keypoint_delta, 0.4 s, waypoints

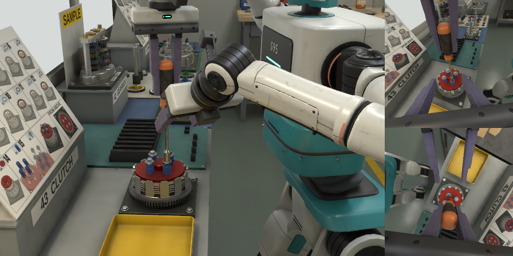R -56 277 921, -1 100 0, -97 -1 -25, 29. L -30 325 845, -34 60 72, 91 0 42, 65. Base. Camera 549, 0 37 93, 100 0 0

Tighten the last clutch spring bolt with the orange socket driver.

R500500500513500497490500501 L500500500
